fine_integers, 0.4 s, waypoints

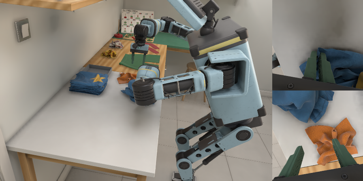R 478 -180 176, 0 0 -100, 100 -1 0, 60. L 375 40 15, 0 0 -100, 93 -38 0, 7. Base. Camera 334 1117 691, 9 -87 -49, -98 -15 9
47782,-18001,17646,-22284,-22114,-7,6017,37546,4002,1461,-26048,-17507,-54,664,0,0,0

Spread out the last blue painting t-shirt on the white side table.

47784,-17944,17593,-22286,-22116,-4,6017,37740,3933,1367,-26068,-17527,24,604,58,-6,0
